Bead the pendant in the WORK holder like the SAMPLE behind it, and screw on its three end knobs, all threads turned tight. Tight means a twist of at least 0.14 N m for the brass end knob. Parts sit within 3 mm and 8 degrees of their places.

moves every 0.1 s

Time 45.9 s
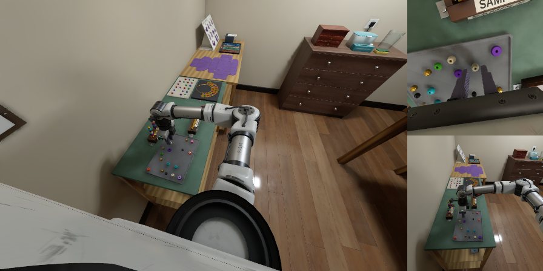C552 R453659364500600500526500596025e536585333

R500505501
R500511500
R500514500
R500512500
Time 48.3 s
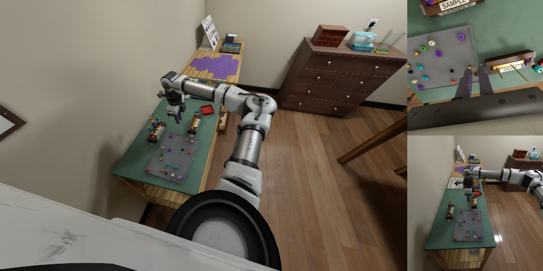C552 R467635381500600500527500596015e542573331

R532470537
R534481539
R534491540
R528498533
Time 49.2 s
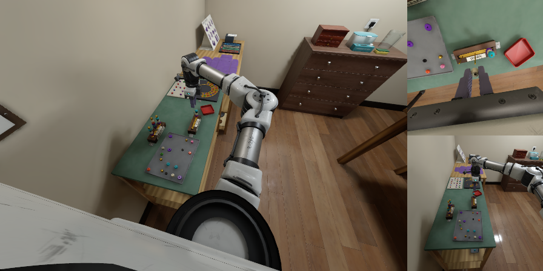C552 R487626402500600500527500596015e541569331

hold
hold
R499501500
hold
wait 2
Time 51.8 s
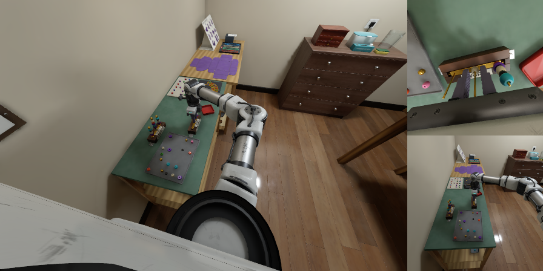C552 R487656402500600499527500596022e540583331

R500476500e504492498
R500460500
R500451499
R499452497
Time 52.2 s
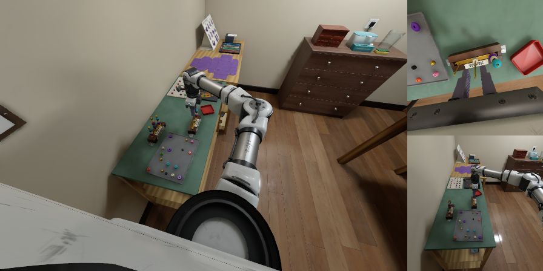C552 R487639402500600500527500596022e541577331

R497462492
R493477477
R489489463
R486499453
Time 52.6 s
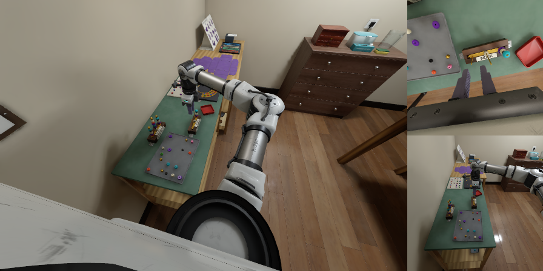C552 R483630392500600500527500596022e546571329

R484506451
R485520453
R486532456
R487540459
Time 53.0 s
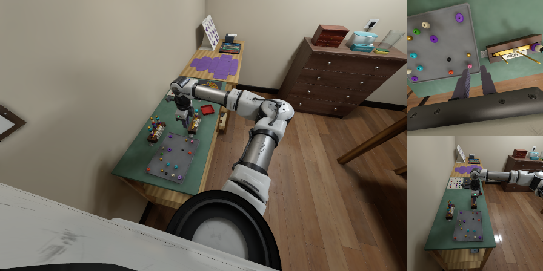C552 R477639373500600500527500596022e552573325

R488542461
R488542462
R488539464e501524498
R491531471e501520498
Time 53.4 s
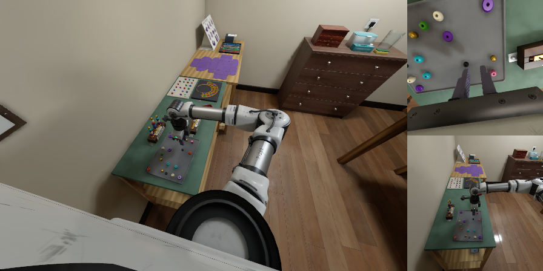C552 R472656357500600500527500596022e554582324

R494522479
R497512489
hold
hold
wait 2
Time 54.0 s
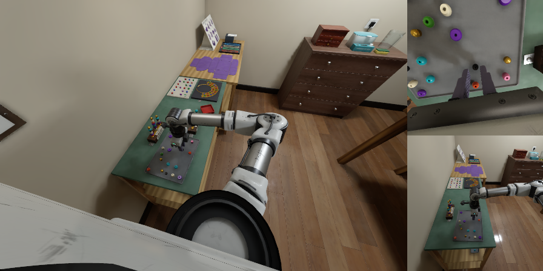C552 R471660353500600500527500596022e554585324

R500505501
R500511501
R499514500
R499513500
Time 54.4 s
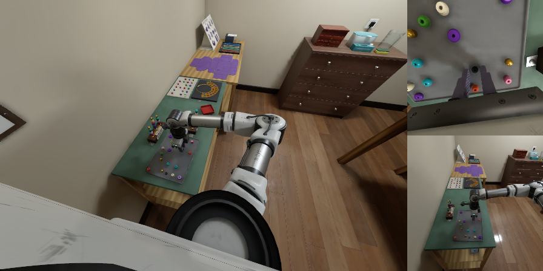C552 R471663354500600499527500596022e554587324

R500508500
R500503500
hold
R500500500500500500488
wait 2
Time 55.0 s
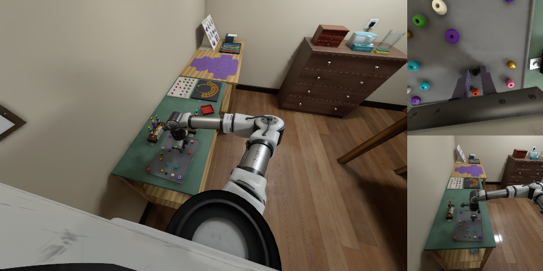C552 R471666354500600500526500596022e553588324

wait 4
R500500500500500500497
R500500500500500500497
R500500500500500500497
R500500500500500500497
R500500500500500500497
R500500500500500500497
R500500500500500500497
R500500500500500500497
R500500500500500500497
R500498500500500500497
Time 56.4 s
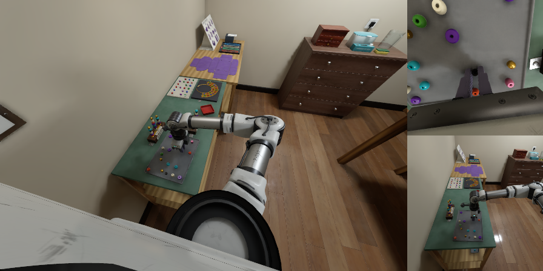C552 R471665354500600500527500596013e553588324

R500489500500500500497
R500477502500500500497
R503464510500500500497
R507456520500500500497
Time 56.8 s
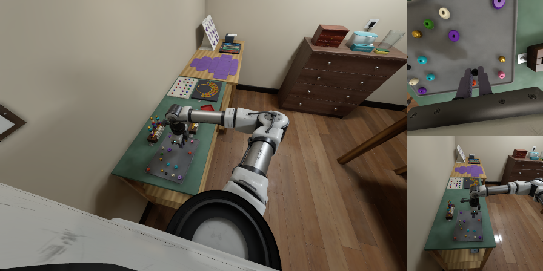C552 R471657355500600500527500596013e554583324

R510455531500500500497
R512458538500500500497
R513461542500500500497
R514462543500500500497
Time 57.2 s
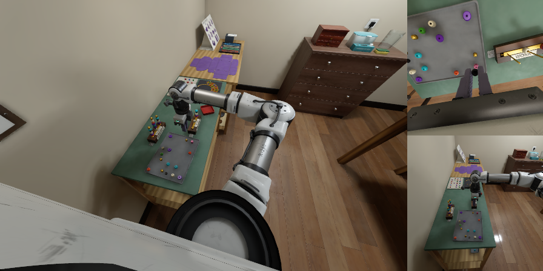C552 R476639370500600500527500596013e553574324

R514466544500500500497
R515471547501500500497
R516482550501500500497
R516492551500500500497
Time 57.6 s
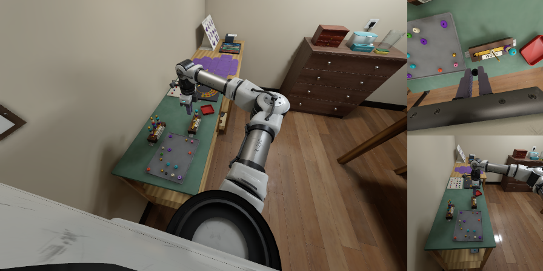C552 R483627392499600500527500596013e548569327

R513499542500500499497
R509501530501500499497
R505501515501500500497
R502501505501500500497
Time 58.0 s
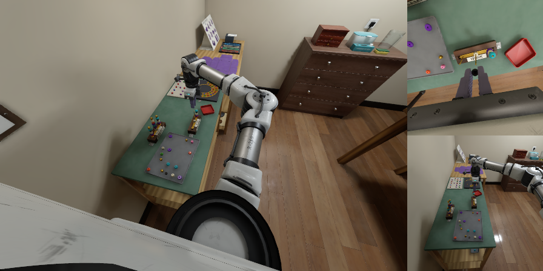C552 R487627402500600500527501596013e541569331

R500501501500500500506
R500500500
R500500500500500500500
R500501500
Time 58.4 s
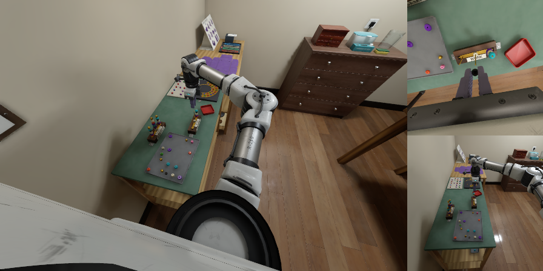C552 R487627402500600500527500596013e541569331

R500508500
R500515501
R500518501
R500516501
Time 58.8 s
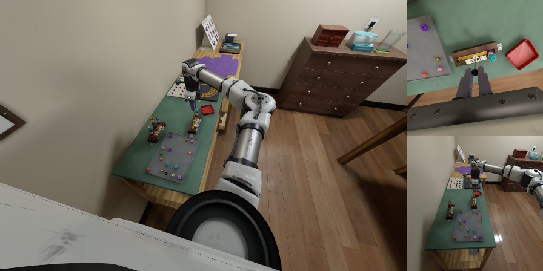C552 R487632403500600500527500596013e541571331

R500513500
R500512500
R500516500
R500523500
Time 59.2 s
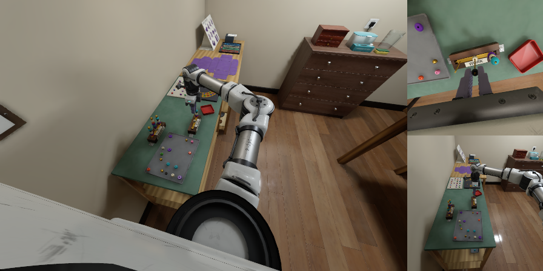C552 R487639403500600500527500596013e541574331

R500532500
R500537500
R500533500
R500523500500500500510
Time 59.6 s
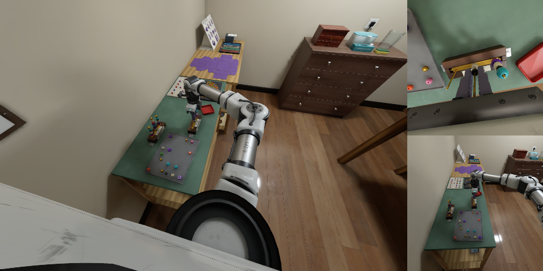C552 R487652402500600500527500596013e541581331

R500512500500500500508
hold
hold
hold
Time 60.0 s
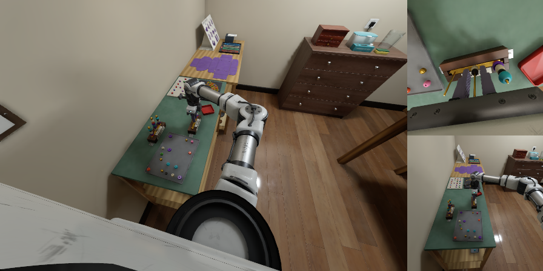C552 R487654403500600500527500596021e540583331

R500500500
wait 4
R500490500e502498499
R500478500e503493499
R500463500
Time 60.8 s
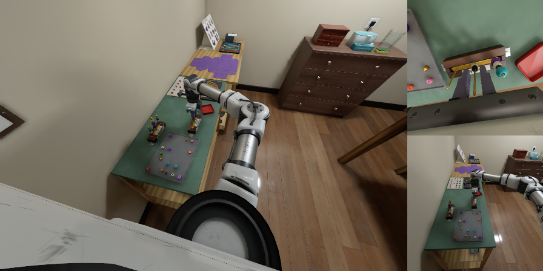C552 R487647405500600500526500596021e541580334

R500455499
R499455498
R496464494
R488477484
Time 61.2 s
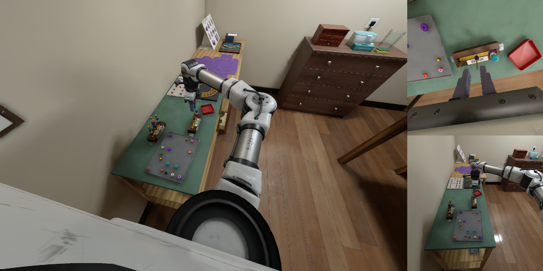C552 R486630403500600500526500596021e542571333

R480488472500500500509
R475497463
R473502460
R472513460
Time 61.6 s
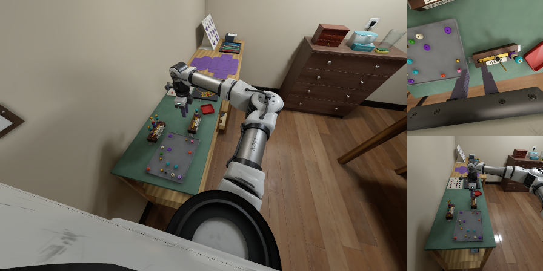C552 R475629388500600500526500596030e545568332

R473523461
R474531462
R475533464e497519503
R476534465
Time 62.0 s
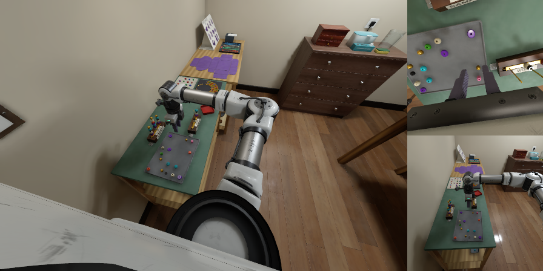C552 R465641373500600500526500596030e545574332

R476534465
R476534466
R478531468
R482524474
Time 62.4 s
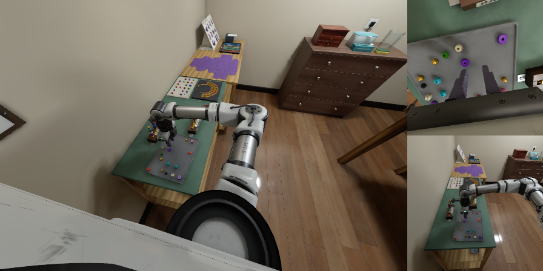C552 R455656357500600500527500596030e541583331

R487517482
R494509491
hold
hold
hold
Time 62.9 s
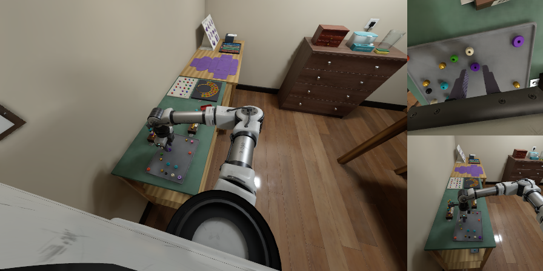C552 R453660354500600500527500596030e538585332

R500505501
R500511501
R499515500
R499513500
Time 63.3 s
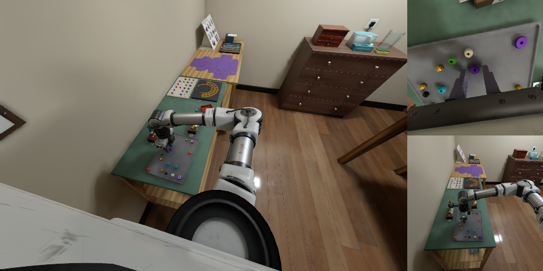C552 R452663354500600500526500596030e538587332

R500508500
hold
hold
R500500500500500500487
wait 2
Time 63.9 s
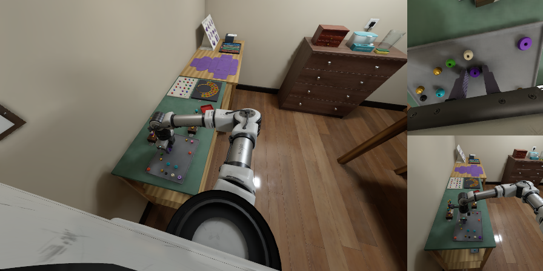C552 R452665354500600500526500596030e538588332

hold
hold
hold
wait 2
R500489500
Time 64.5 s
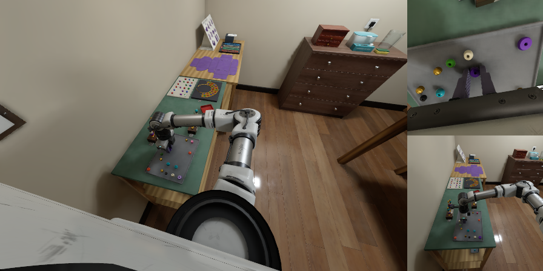C552 R452665354500600500526500596020e538588332

R501478502
R506466508
R512460517
R518461526e511483496
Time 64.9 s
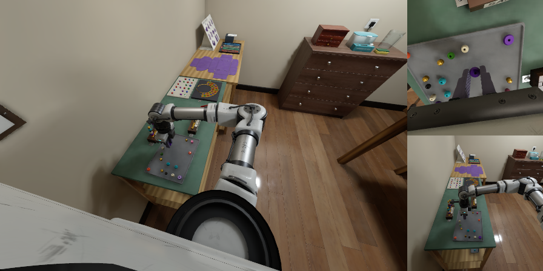C552 R455653357500600500526500596020e540581332

R523465533
R525469537
R527470538
R526469538
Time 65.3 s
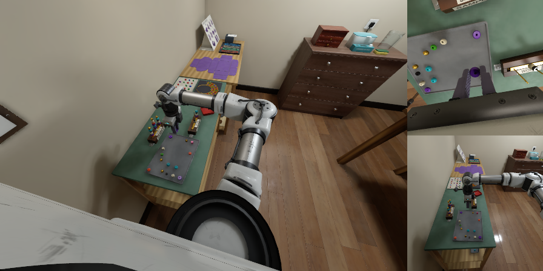C552 R465641372500600500527500596020e544576330

R526469537
R527473539
R528478541
R529487542
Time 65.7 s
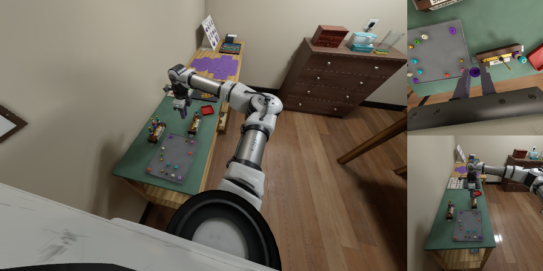C552 R476629388500600499527501596020e545571329

R528495541
R523500533
R516501523
R509500512
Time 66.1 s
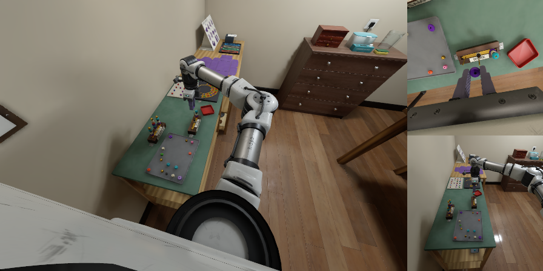C552 R486628401500600499527501596020e542570331

R503500505
hold
hold
R500509500e500508500
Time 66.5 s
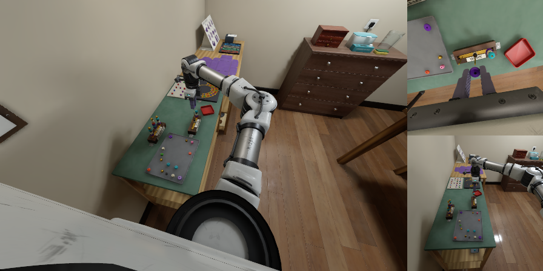C552 R487628402500600500527500596020e541570331

R500518500
R500521500
R499515501
R499514500
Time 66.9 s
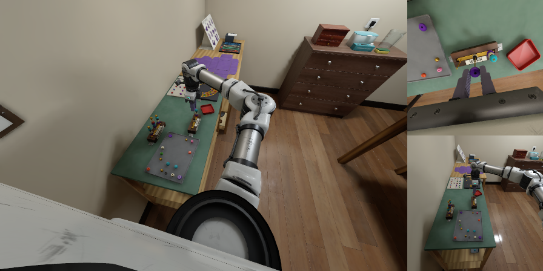C552 R487632400500600500526500596020e542572329

R500517500
R501527500
R500536500
R500535500
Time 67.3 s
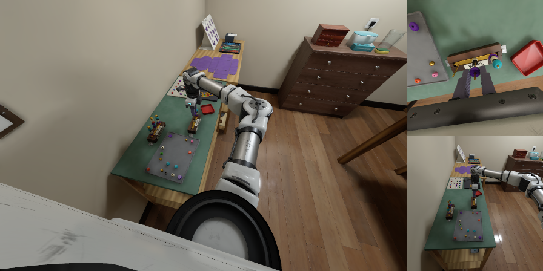C552 R487643405500600500526500596020e541577334

R500528500500500500510
R500515500500500500508
R500506500
hold
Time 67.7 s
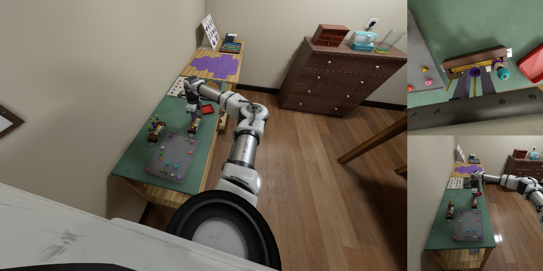C552 R487650405500600499526501596023e541581334

hold
hold
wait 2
R500490500
R500478500
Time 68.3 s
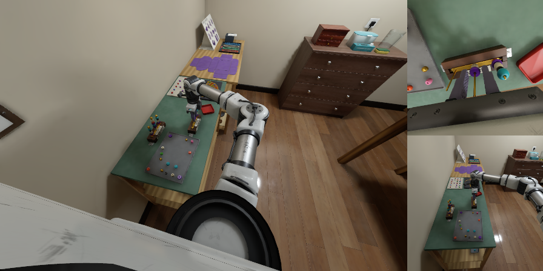C552 R487649405500600499526500596028e541580334

R500463500
R499456499
R498458496
R495468489
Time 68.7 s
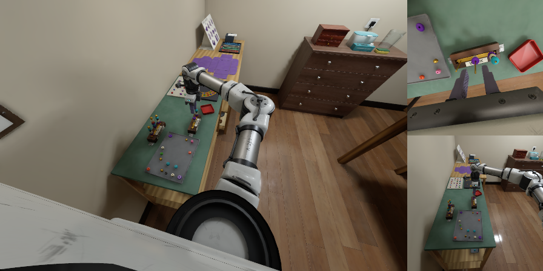C552 R487633404500600500526500596028e542572333

R489482475
R483493462
R480501454
R479505452
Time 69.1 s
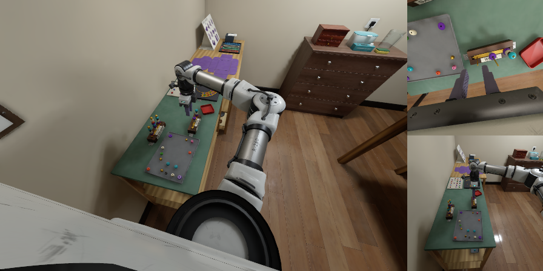C552 R480628391500600500526500596028e547568330

R479513452e512509494
R479520453e507512497
R479525454
R480526455
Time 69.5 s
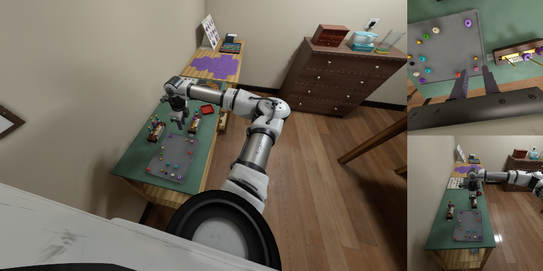C552 R472636371500600500526500596028e551572329

R480527455
R480526456
R480526455
R480525455
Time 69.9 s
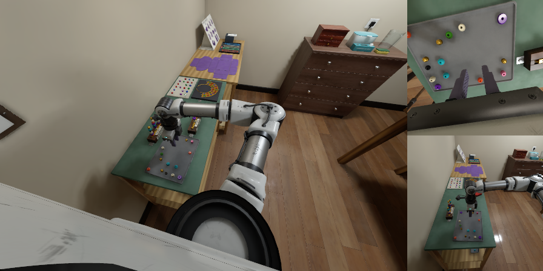C552 R463647353500600500526500596028e549577329

R481525456
R482523460
R486519468e488514505
R489513477e490512504
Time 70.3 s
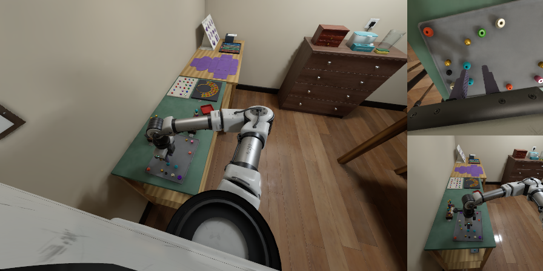C552 R456656336500600500526500596028e544582332

R495507488e494507502
R498502496e500504500
Re499500500
hold
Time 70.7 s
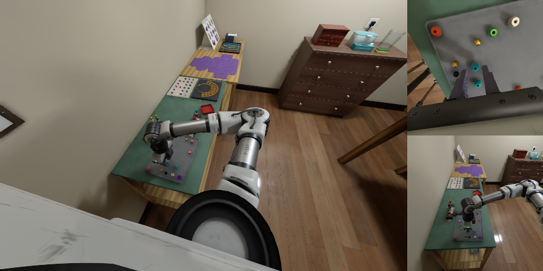C552 R454657333500600500526500596028e543584332

hold
R500506500
R500511500
R500514500
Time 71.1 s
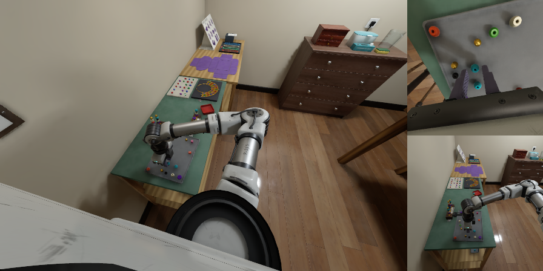C552 R454659333500600499526500596028e543585332

R499513501
R500508501
R500503500
hold
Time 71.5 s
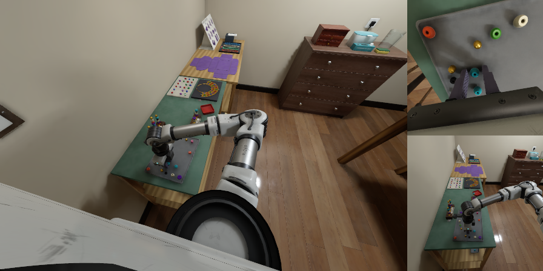C552 R454663333500600500526500596028e543586332

R500500500500500500485
hold
hold
hold
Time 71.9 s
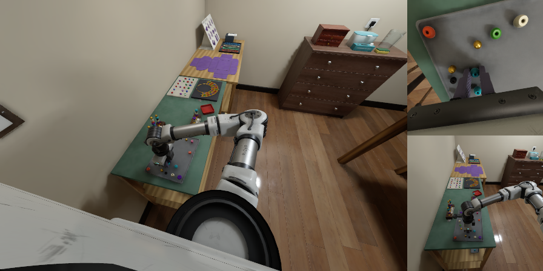C552 R454663333500600500526500596018e543586332

hold
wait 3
R500489500
R501477502
R506466512
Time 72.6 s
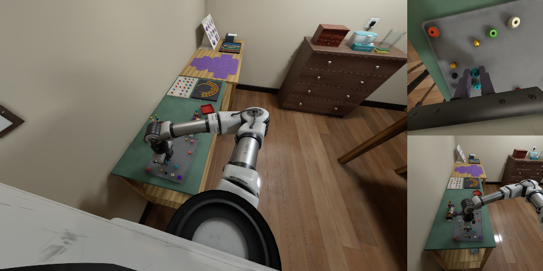C552 R455657334500600500526500596018e543584332

R511462524
R516465536
R519472543e515486493
R521475547e512490494
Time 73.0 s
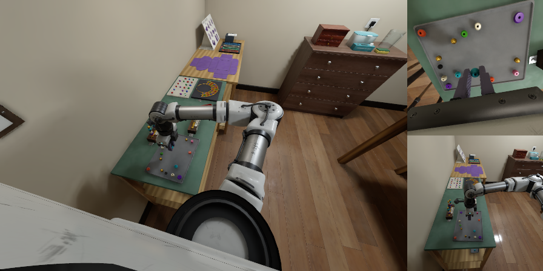C552 R460644347500600499526501596018e548576330

R522476548
R521476548
R521476548
R521475548
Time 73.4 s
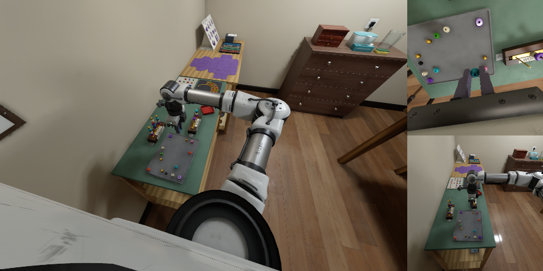C552 R470635367500600499527501596017e550573326

R522476548
R522478549501500500500
R522482550
R522489550
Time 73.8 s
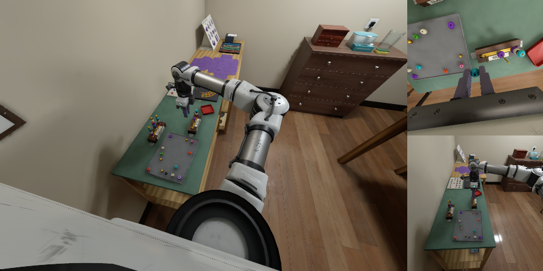C552 R480627387500600499527501596017e548569328

R521495548
R517500540
R512501528
R506501515
